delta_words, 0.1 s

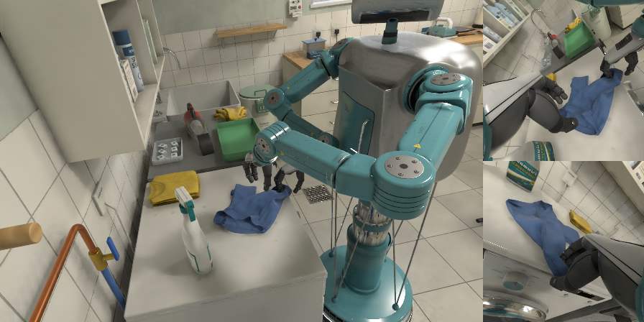R 106 689 864, -18 98 -8, -98 -17 10, 37, tips 15 21 125, 21 73 126, 4 73 125. L 1 522 698, 0 100 1, 52 0 -85, 45, tips 16 -17 124, 21 -77 125, 4 -77 125. Base. Camera 1555, -6 53 84, 99 10 0

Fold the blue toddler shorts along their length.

R down 1 tipaway 0 close 1t500500500i500500500m500500500 L right 0 close 1t500500500i500499500
